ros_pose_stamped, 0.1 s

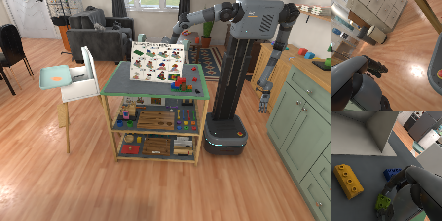R -178 -716 826, 0 1 -100, 48 -88 0, 13, tips 17 27 123, 26 69 125, 6 44 75, -13 40 67. L 112 260 535, 19 14 -97, -85 52 -9, 96, tips 17 13 122, 29 -106 123, 6 -107 125, -18 -107 121. Base. Camera 1531 -633 1520, -81 1 -59, -1 100 2
right_pose: {position: {x: -0.1776, y: -0.7165, z: 0.8256}, orientation: {x: -0.969, y: -0.249, z: -0.003, w: 0.002}}
right_gripper: {position: 0.0134}
right_thumb: {thumb_x: 0.0168, thumb_y: 0.0266, thumb_z: 0.1235}
right_index: {index_x: 0.0255, index_y: 0.0691, index_z: 0.1251}
right_middle: {middle_x: 0.0056, middle_y: 0.0438, middle_z: 0.0746}
right_ring: {ring_x: -0.0131, ring_y: 0.0402, ring_z: 0.0667}
left_pose: {position: {x: 0.1118, y: 0.2601, z: 0.5353}, orientation: {x: -0.489, y: 0.864, z: 0.014, w: 0.121}}
left_gripper: {position: 0.0960}
left_thumb: {thumb_x: 0.0169, thumb_y: 0.0127, thumb_z: 0.1219}
left_index: {index_x: 0.0291, index_y: -0.1060, index_z: 0.1235}
left_middle: {middle_x: 0.0056, middle_y: -0.1070, middle_z: 0.1246}
left_ring: {ring_x: -0.0180, ring_y: -0.1070, ring_z: 0.1210}
base: {forward: 0.0000, left: 0.0000, turn_left: 0.000}

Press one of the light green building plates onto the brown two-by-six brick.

right_pose: {position: {x: -0.1785, y: -0.7171, z: 0.8244}, orientation: {x: -0.968, y: -0.249, z: -0.002, w: 0.004}}
right_gripper: {position: 0.0000}
right_thumb: {thumb_x: 0.0168, thumb_y: 0.0315, thumb_z: 0.1227}
right_index: {index_x: 0.0245, index_y: 0.0608, index_z: 0.1233}
right_middle: {middle_x: 0.0056, middle_y: 0.0437, middle_z: 0.0719}
right_ring: {ring_x: -0.0131, ring_y: 0.0402, ring_z: 0.0639}
left_pose: {position: {x: 0.1117, y: 0.2601, z: 0.5353}, orientation: {x: -0.489, y: 0.864, z: 0.014, w: 0.121}}
left_middle: {middle_x: 0.0056, middle_y: -0.1069, middle_z: 0.1246}
base: {forward: -0.0002, left: 0.0000, turn_left: 0.000}
